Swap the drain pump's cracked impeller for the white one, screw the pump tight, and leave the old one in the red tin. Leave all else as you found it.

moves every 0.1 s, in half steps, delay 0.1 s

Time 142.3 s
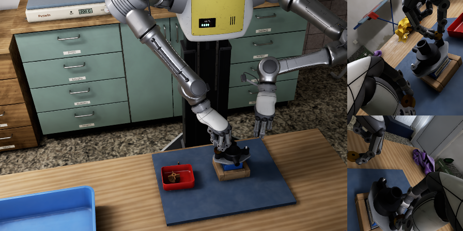C536 R531725522500600500581500442006t517539634i526562635m507561635r489543571e462607555 L570729544500600500516500599017t516467634i527434635m508434635r489453560e660667594

R497494501500438500500e601474501 Lt494473490
R498498504502420501500e571506496 Lt494473490
R497500501501396503500 Lt494473490
R497502501501382503500 Lt494473490
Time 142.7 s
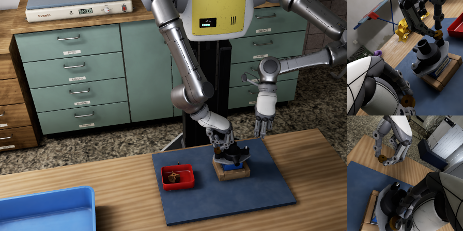C536 R531724522501600500600499493007t517539634i526562635m507562635r489543571e482599556 L570729544500600500516500599017t516467634i526434635m507434635r489453560e660667594

R501502503500382500500 Lt494473490
R501508503500418500500 Lt494473490
R501516503 Lt494473490
R500516504500534500500 Lt494473490
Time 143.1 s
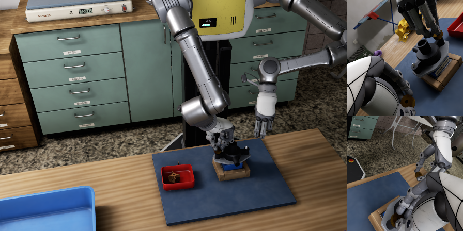C536 R531726522500600500581500558006t517539634i526561635m507561635r489543571e493607554 L571730544500600500516500599017t516467634i526434635m507434635r489453560e660667594

R499512502500588500500i500501501 Lt494473490
R497510501500618500500m500502501 Lt494473490
R497510501500624500500i500503502 Lt494473490
R497512501499618497500i500505502m500503501 Lt494473490
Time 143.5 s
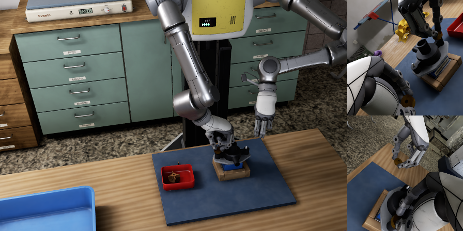C536 R531726522500600500600500500005t516538635i525559634m507560634r489543571e487603555 L570729544500600500516500599017t516467634i526434635m507434635r489453560e660667594

R498512504499608497500t500502499i501506502 Lt494473490
R497514505502602501500m500504502 Lt494473490
R495512506504600500500t501504499i502508503e382606497 Lt494473490
R495510506503600499500t501505499i502509503e441594494 Lt494473490
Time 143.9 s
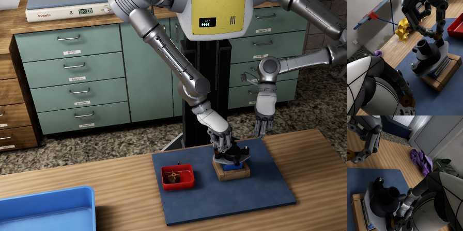C536 R531726522499600500571500430007t516537634i525558634m507562634r489543571e463607555 L570729544500600500516500599017t516467634i526434635m507434635r489453560e660667594

R499512506501608498500i502509503e502576486 Lt494473490
R502512505500618500500i502510503m500502502 Lt494473490
R502512505502622501500t501504499 Lt494473490
R502510505503624499500i501500500 Lt494473490
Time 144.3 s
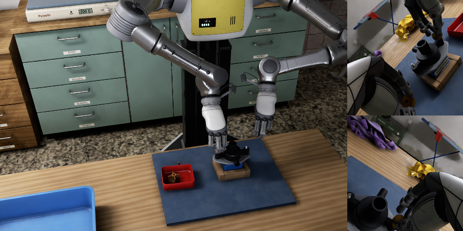C536 R531726521500600499500499400011t516538635i526567637m506563635r489543571e460621553 L570729544500600500516500599017t516467634i526434635m507434635r489453560e660668594

R501510507503624499500i499495498 Lt494473490
R501510507502622501500t501505499i499494498m501501503 Lt494473490
R503502508502584501500 Lt494473490
R503492508t501505499 Lt494473490
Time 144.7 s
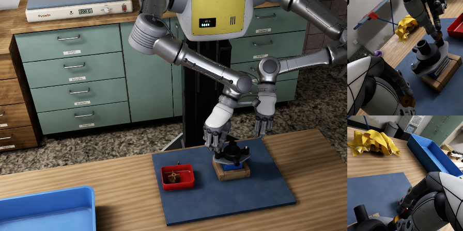C536 R531726521500600499424499435009t517539634i526563635m507564636r489543571e476631550 L570729544500600500516500599017t516467634i526434635m507434635r489453560e660667594

R499492506503470499500t500501500 Lt494473490
R497494505503414499500t500498500m500497499 Lt494473490
R495494506500384500500t499497501 Lt494473490
R495496506500378500500m500499498 Lt494473490
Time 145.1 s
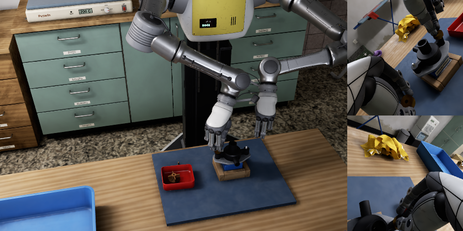C536 R532725521500600500450500414005t517541634i526562635m507563637r489543571e473629550 L571729544500600500516500599017t516467634i526434635m507434635r489453560e660667594

R496498505501378498500e410460522 Lt494473490
R496498503501378498500 Lt493473490
R496496505501386498500e455446521 Lt493473490
R497498505501394498500 Lt493473490
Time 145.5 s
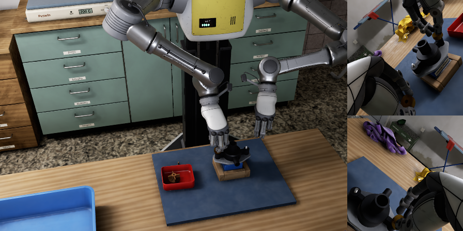C536 R531725522499600500536501407007t517539635i526562635m507562635r489543571e457620554 L570729544500600500516500599017t516467634i526434635m507434635r489453560e660667594

R500498504501402498500e573406504 Lt493473490
R501496498500410496500 Lt493473490
R501490494499416497500e654424502 Lt493473490
R500490496500410500500e620472499 Lt493473490
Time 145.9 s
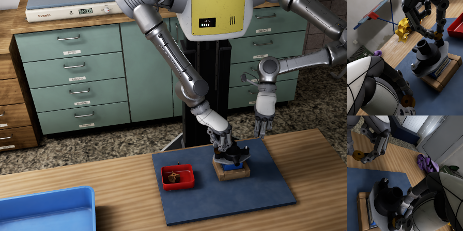C536 R531725522500600499588499452007t517539635i526562635m507562635r489543571e468603555 L570729544500600500516500599017t516467634i526434635m507434635r489453560e660667594

R496496503502394501500 Lt493473490
R495502502502384501500 Lt493473490
R496504500501380503500e572556488 Lt493473490
R499502502501402503500 Lt493473490
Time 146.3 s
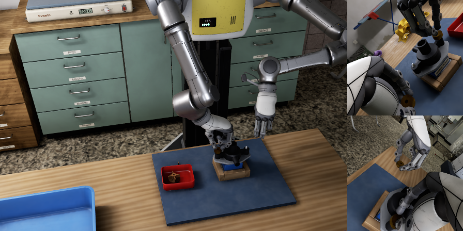C536 R530725522501600500596500528007t517539635i526562635m507562635r489543571e487602555 L570729544500600500516500599017t516467634i526434635m507434635r489453560e660667594

R504498502500446500500 Lt493473490
R503498504500484500500 Lt493473490
Lt493473490
Lt493473490
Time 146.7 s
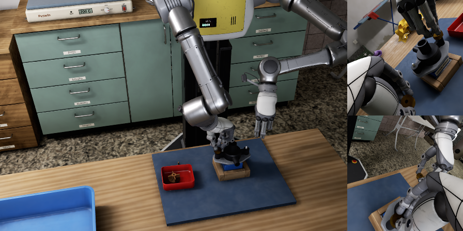C536 R531725522499600500581500559007t517539635i526562635m507562635r489543571e494608554 L571729544500600500516500599017t516467634i526434635m507434635r489453560e660667594

Lt493473490
Lt493473490
R501506503 Lt493473490
R501514503500506500500 Lt493473490
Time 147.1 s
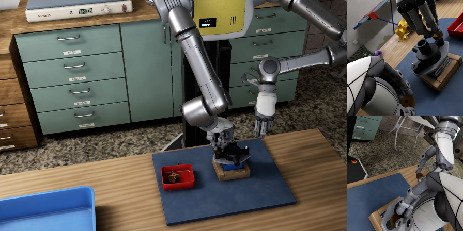C536 R531725522499600500581500559007t517539635i526562635m507562635r489543571e494608554 L570729544500600500516500599017t516467634i526434635m507434635r489453560e660667594

R499512502500544500500 Lt493473490
R497510501498592499500m499501501e461474504 Lt493473490
R497508501499618497500e448466506 Lt493473490
R496508503501622498500t500501499m499503502e436476505 Lt493473490m499511495
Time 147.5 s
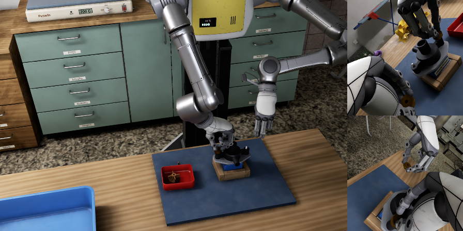C536 R531726522500600499598500520006t517539635i526561635m507560634r489543571e491605554 L570729544500600500516500599017t516467634i526434635m507434635r489453560e660667594

R498510504501616498500 Lt493473490
R499510506501606498500 Lt493473490
R498512510503600499500m501504503e342592496 Lt493473490
R496510509504598500500t501504499m501505503e377608497 Lt493473489i497517493
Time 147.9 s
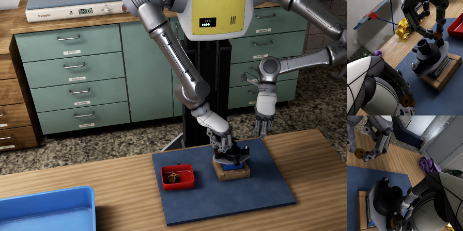C536 R531726521499600499582500443008t516537634i526562635m506560634r489543571e471602555 L570729544500600500516500599017t516467634i526434635m507434635r489453560e660667594

R497508505501602498500m501505504e443598493 Lt493472489
R500510504499610497500e502578486 Lt493472489
R502510505498618499500t501503500e548566478 Lt493472489
R504510506500622500500m501505504e580556476 Lt493472489
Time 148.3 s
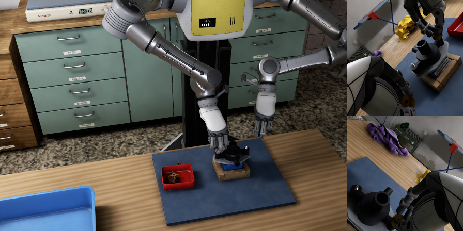C536 R531726521500600500519500402007t516538634i526562635m507561634r489543571e457619554 L570729544500600500516500599017t516467634i526434635m507434635r489453560e660667594

R502510505501624498500 Lt493472489
R502510505501624498500t501504499 Lt493472489
R504510506502618501500 Lt492472489
R504502506502580501500 Lt492472489
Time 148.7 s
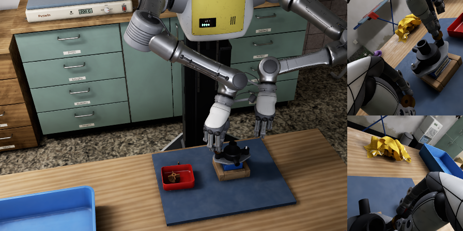C536 R531726521500600499436500423007t517539634i526562635m507563635r489543571e472629550 L570729544500600500516500599017t516467634i526434635m507434635r489453560e660667594

R502492505503528499500t500502500 Lt492472489
R500492504501462498500t500498500 Lt492472489
R498494504501408498500t500498501m500499500 Lt492472489
R496496505500382500500t500498500m499497498 Lt492472489
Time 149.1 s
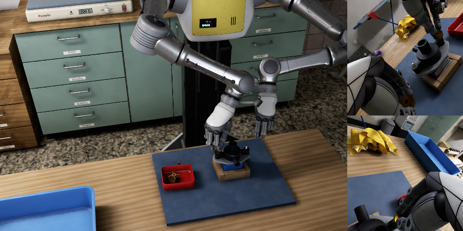C536 R532725522500600500434500425007t517541634i526562635m508565638r489543571e476631550 L571730544500600500516500599017t516467634i526434635m507434635r489453560e660667594

R494496504498378499500 Lt492472489
R496498503501378498500t500499500m500498498 Lt492472489
R497498501501378498500m500499499e424458524 Lt492472489
R497498501501386498500 Lt492472489
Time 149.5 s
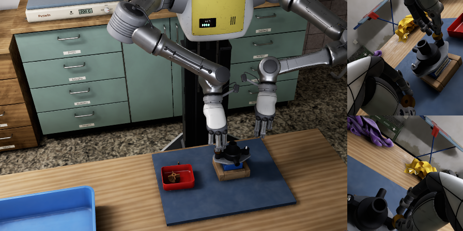C536 R531725522499600501516501401007t517539634i526562635m507562636r489543571e460622553 L570729544500600500516500599017t516467634i526434635m507434635r489453560e660667594

R497498505501396498500 Lt492472489
R500498504502406496500e561416502 Lt492472489
R502494496500420496500 Lt492472489
R501490489497430496500e659414500 Lt492472489
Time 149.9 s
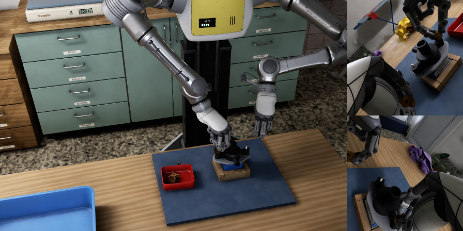C536 R531726523499600501578501438007t517539634i526562635m507562635r489543571e458610556 L570729544500600500516500599017t516467634i526434635m507434635r489453560e660667594

R499490493496430498500e612464502 Lt492472489
R496498503502412501500e581504496 Lt492472489
R495500502502394501500 Lt492472489
R497500501501382503500 Lt492472489
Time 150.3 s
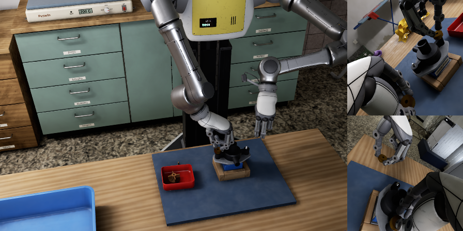C536 R531725522501600500600499493007t517539634i526562635m507562635r489543571e482599556 L570729544500600500516500599017t516467634i526434635m507434635r489453560e660667594

R500502500499382502500 Lt492472489
R502508501499418502500 Lt492472489
R502516501500468500500 Lt492472489
R501514503500532500500 Lt492472489
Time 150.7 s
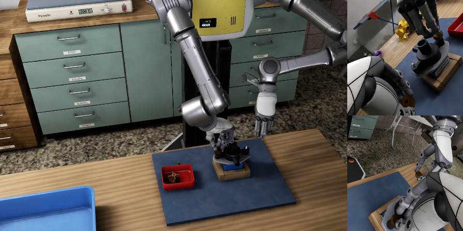C536 R531726522500600500582500558006t517539634i526561635m507561635r489543571e493608554 L571730544500600500516500599017t516467634i526434635m507434635r489453560e660667594

R499512502498588499500 Lt492472489
R497512501498618499500i500503501 Lt492472489
R496510500500624500500t500501500i500504502m500503501 Lt492472489
R497510501501616498500i500505503 Lt492472489
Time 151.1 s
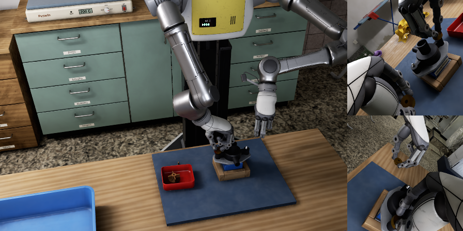C536 R531726522500600500600500500005t516538634i525559634m507560634r489543571e486603555 L570729544500600500516500599017t516467634i526434635m507434635r489453560e660667594

R499512502501604498500t500502500m500504502 Lt492472489
R497514505502600501500i501507503 Lt492472489
R495514506504602502500i502509503m501503502e376604496 Lt492472489
R493512506503608499500t501505499i502511503e435598493 Lt492472489
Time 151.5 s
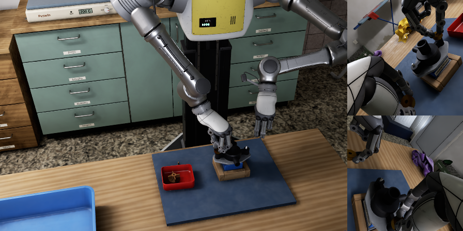C536 R531726522500600500573500431006t516537635i524557635m506562635r489543571e465606555 L570729544500600500516500599017t516467634i526434635m507434635r489453560e660667594

R497512505500616500500i503510502e501580485 Lt492472489
R500512504500620500500t501503499i502510502e551566477 Lt492472489
R502512505502624501500i502507501m500500501e576560476 Lt492472489
R501512507502626501500i499497499e587558479 Lt492472489
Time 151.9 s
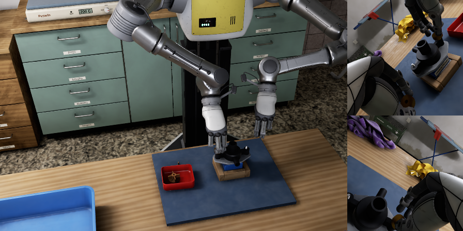C536 R531726521501600499498499400011t516538635i527567637m507563635r489543571e461621553 L570729544500600500516500599017t516467634i526434635m507434635r489453560e660667594

R503512508502626501500t501505498i499495499e589560485 Lt492472489
R503512508502618501500i499495499m500500502 Lt492472489
R503510508503578499500t501505498 Lt492472489
R503512508503532499500m500498502 Lt492472489
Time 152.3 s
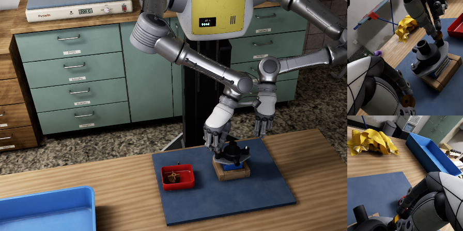C536 R531726521500600499423499436009t517538634i526562636m507565635r489543571e477631550 L570729544500600500516500599017t516467634i526434635m507434635r489453560e660667594

Rt500502500 Lt492472489
Rt500498501m500497501 Lt492472489
Rm500496501 Lt492472489
Rt500498501 Lt492472489
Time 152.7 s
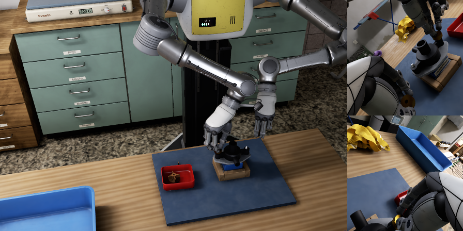C536 R531726521499600499419499441006t517541634i526562635m507565636r489543571e479633550 L570729544500600500516500599017t516467634i526434635m507434635r489453560e660667594

R503506508t500498501 Lt492472489
R503496508t500498501m499495501 Lt492472489
R502492505501474498500t500499500m499495500 Lt492472489
R500494504501428498500m499494498 Lt492472489
R496494505501392498500m500500498 Lt492472489
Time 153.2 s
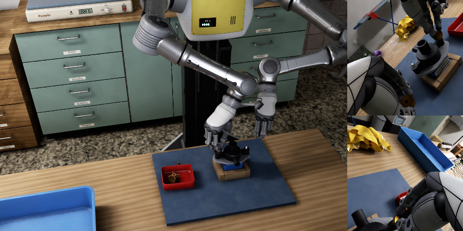C536 R531725521500600499424500435006t517539635i526562635m506561637r489543571e478631550 L571730544500600500516500599017t516467634i526434635m507434635r489453560e660667594

R495494506500380500500 Lt492472489
R493496506500378500500m501503500 Lt492472489
R496498505502378501500 Lt492472489
R496498503503384499500m500501500e436462523 Lt492472489
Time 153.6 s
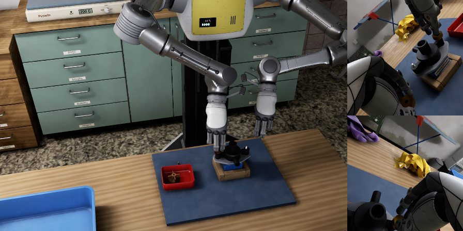C536 R531725522500600500497500400006t517539634i526562635m507561635r489543571e463622552 L570729544500600500516500599017t516467634i526434635m507434635r489453560e660667594

R496498503501392498500 Lt492472489
R497498505502400496500 Lt492472489
R501496503500414496500 Lt492472489
R502490492497430496500e659404500 Lt492472489
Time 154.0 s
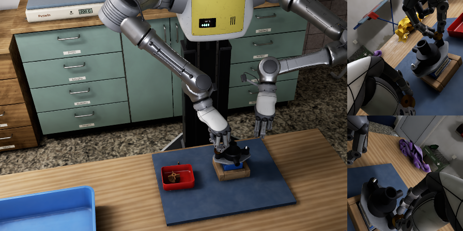C536 R531726523499600501570502429007t517539634i526562635m507562635r489543571e457612556 L570729544500600500516500599017t516467634i526434635m507434635r489453560e660667594

R500490491498436499500e641440502 Lt492472489
R497496501502426501500 Lt492472489
R496500503502404501500 Lt492472489
R497500501502386501500 Lt492472489
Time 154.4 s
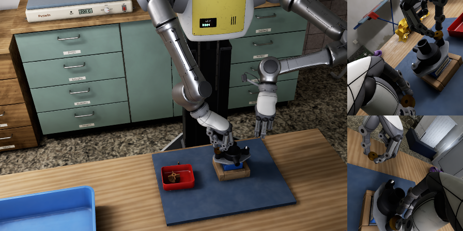C536 R531725522500600499597500474007t517539634i526562635m507562635r489543571e481599556 L571729544500600500516500599017t516467634i526434635m507434635r489453560e660667594

R499502502501380503500 Lt492472489
R502504501500398500500 Lt492472489
R502512501500442500500 Lt492472489
R501516503500500500500 Lt492472489
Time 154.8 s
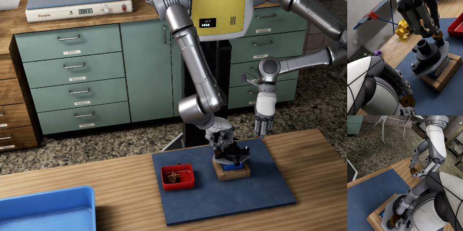C536 R530725521500600500585500552007t517539634i526562635m507562635r489543571e494607554 L570729544500600500516500599017t516467634i526434635m507434635r489453560e660667594

R500512504500564500500 Lt492472489
R499512502498606499500i500502501 Lt492472489
R497510501498622499500 Lt492472489
R496510500500622500500t500501500i501505502 Lt492472489
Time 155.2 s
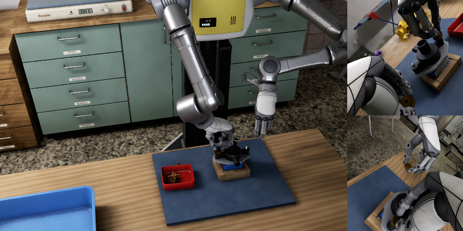C536 R531726522500600500597500523005t516538634i525558634m506560634r489543571e490604554 L570729545500600500516500599017t516467634i526434635m507434635r489453560e660667594

R497512501501614498500i501506502m501503501 Lt492472489
R498514504501606498500i501507503m501503502 Lt492472489
R497512507502600501500t500503499i501509503e349602497 Lt492472489
R493510506504600500500i502511503m500504502e402604498 Lt492472489
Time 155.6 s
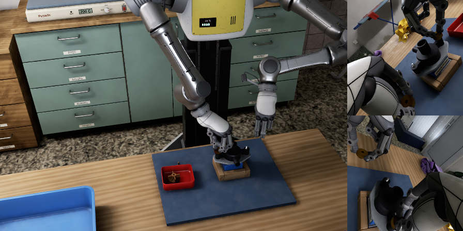C536 R531726521500600499583499444005t516537635i525556633m507560634r489543571e468605555 L571729544500600500516500599017t516467634i526434635m507434635r489453560e660667594

R496512503501604498500i502511503m500502502e471586491 Lt492472489
R498510504500614500500i502511503 Lt492472489
R500510504500622500500 Lt492472489
R497510505502626501500t501505499i500498499 Lt492472489
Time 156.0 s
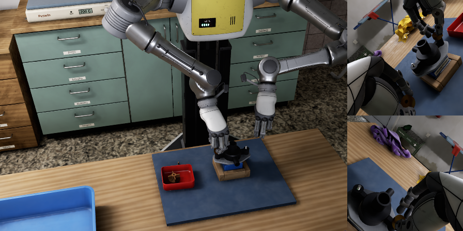C536 R531726521500600500522500403012t516537635i526566637m507563635r489543571e458620553 L570729544500600500516500599017t516467634i526434635m507434635r489453560e660668594

R497508505502626501500i499494499 Lt492472489
R500508504500624500500i499494499m499498500 Lt492472489
R502504505499606502500m499497499 Lt492472489
R502494505501562503500m499496499 Lt492472489
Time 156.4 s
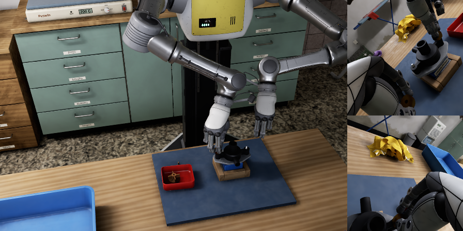C536 R531727521501600500438501422009t517539634i526563636m507566637r489543571e473631550 L570729544500600500516500599017t516467634i526434635m507434635r489453560e660667594

R500486504501502503500m500495498 Lt492472489
R497488505502440501500m500493497 Lt492472489
R497492507500398500500t500499500m500493497 Lt492472489
R495494506500380500500m500499499 Lt492472489
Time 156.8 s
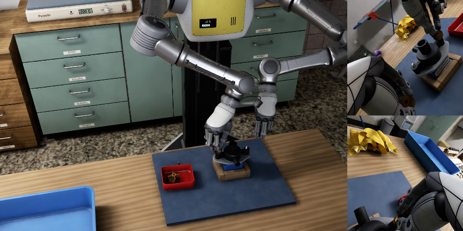C536 R531725521500600500433500426005t517541634i526562636m507562636r489543571e475631550 L571730544500600500516500599017t516467634i526434635m507434635r489453560e660667594

R495496506500378500500t500498500e414452519 Lt492472490
R494498504500378500500t500499501m500502501e414458523 Lt492472490
R496498503501382498500 Lt492472489m500510496
R496498505503392499500e460454519 Lt492472489
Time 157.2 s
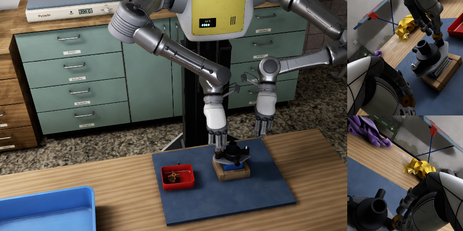C536 R531725522499600500514500401006t517540634i526562636m506561635r489543571e459621553 L570729544500600500516500599017t516467634i526434635m507434635r489453560e660667594

R497498505503402499500 Lt492472489
R501498503502412496500e598402500 Lt492472489
R503494495498424495500e656398498 Lt492472489
R498490490497434496500e645432502 Lt492472489
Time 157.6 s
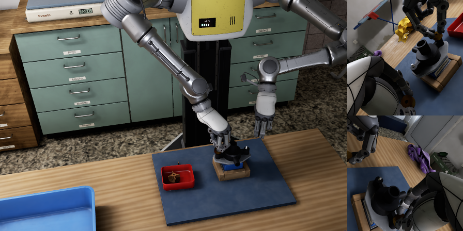C536 R531726523499600501578502437006t517540635i526562636m506561635r489543571e461608555 L570729544500600500516500599017t516467634i526434635m507434635r489453560e660667594

R497494501502428501500e606474501 Lt492472489
R496498503502408501500 Lt492472489
R496500503500390500500 Lt492472489
R497502501499380502500 Lt492472489
